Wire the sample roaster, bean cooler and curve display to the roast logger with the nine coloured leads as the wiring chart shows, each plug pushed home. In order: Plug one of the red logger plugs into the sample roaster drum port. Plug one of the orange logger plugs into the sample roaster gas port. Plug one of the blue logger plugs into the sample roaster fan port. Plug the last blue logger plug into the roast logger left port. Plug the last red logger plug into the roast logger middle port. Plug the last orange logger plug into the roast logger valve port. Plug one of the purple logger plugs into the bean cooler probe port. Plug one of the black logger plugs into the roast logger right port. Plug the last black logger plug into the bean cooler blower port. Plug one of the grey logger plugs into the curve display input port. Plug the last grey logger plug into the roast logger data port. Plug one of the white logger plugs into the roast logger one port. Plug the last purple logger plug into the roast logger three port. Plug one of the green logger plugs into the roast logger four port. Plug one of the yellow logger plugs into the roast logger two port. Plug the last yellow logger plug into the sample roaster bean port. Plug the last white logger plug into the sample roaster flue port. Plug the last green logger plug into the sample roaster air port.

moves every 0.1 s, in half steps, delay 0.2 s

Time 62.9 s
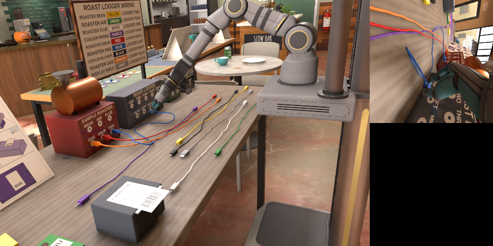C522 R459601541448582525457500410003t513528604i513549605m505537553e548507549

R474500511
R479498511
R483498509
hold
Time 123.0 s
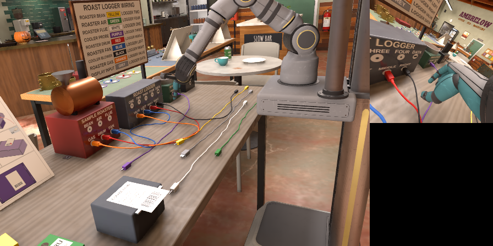C522 R483590553475595520500479598014t512520604i513558605m505537562e551494522

R541500466510468467500
R541500466510466467500
R540500468509466469500
R541500466509466469500
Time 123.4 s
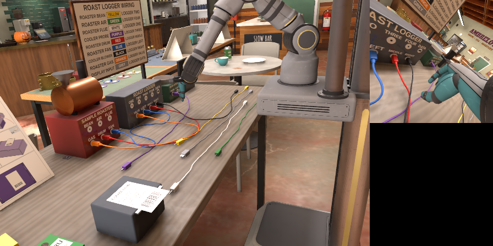C522 R490590548488597523478475594014t512520604i513558605m505537562e554491520

R541500466509468469500
R541500466512468469500
R540500468512468469500
R540502465512468469500
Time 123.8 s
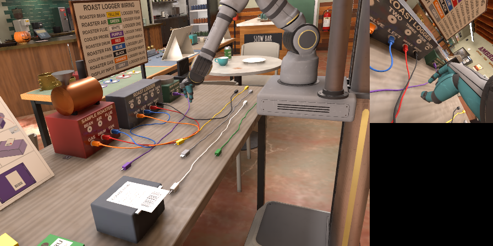C522 R498590542500596527455476586014t512520604i513558605m505537562e557488519

R540502465509468469500
R541502466509468469500
R541502466509468469500
R541500466510468470500
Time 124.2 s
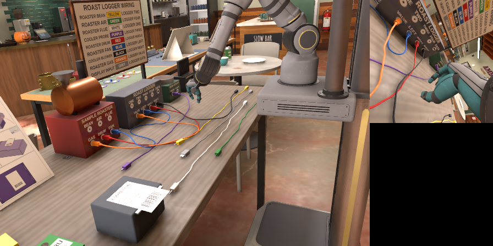C522 R505591536512593534436481574014t512520604i513558605m505537562e560486517

R541502466510468470500
R540502468510468470500
R536502470509472472500
R531500473507476475500
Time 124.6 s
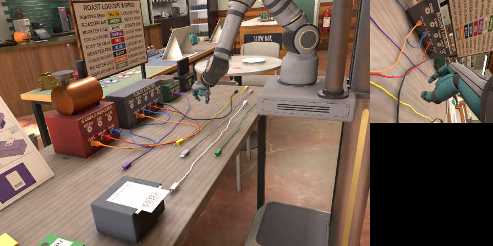C522 R512591530520588543421489560014t512520604i513558605m505537562e562484515

R525500481505482481500
R517500488503486487500
R510500493
R504500498501496496500
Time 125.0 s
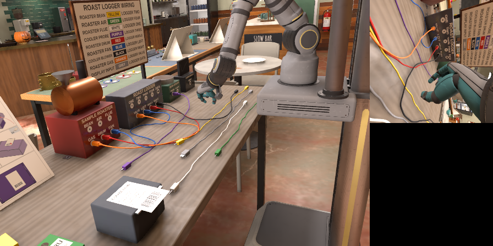C522 R517591526526583550412498548014t512520604i513558605m505537562e563484515

hold
hold
hold
hold
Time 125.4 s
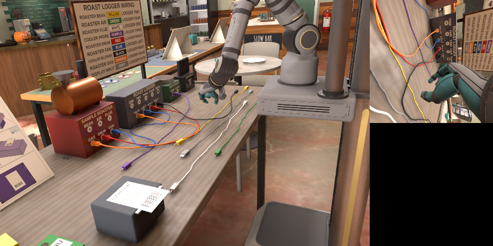C522 R518591525526582551411500545014t512520604i513558605m505537562e564483514

hold
B500497500
B500490500
B500480500
B500470500
B500460500
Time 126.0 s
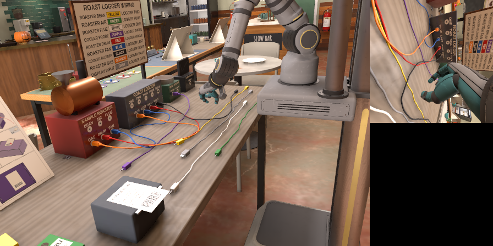C522 R519591529526582551411500545014t512520604i513558605m505537562e565483518

B500451500
B500443500
B500437500
B500433500
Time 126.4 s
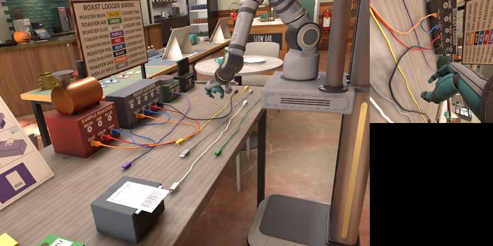C522 R528591547526582551411500546014t512520604i513558605m505537562e574483536

B500431500
B500430500
B500430500
B500433500
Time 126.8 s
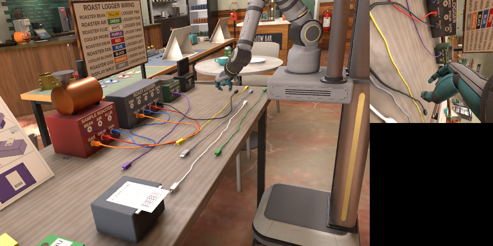C522 R542591576526582551411500546014t512520604i513558605m505537562e586483562

B500437500
R500500500 B500443500
B500451500
B500460500
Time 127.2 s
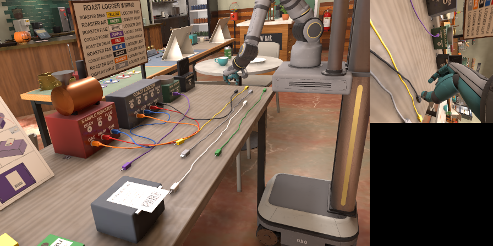C522 R552591597526582551411500546014t512520604i513558605m505537562e597483586

B500469500
B500479500
B500490500
hold
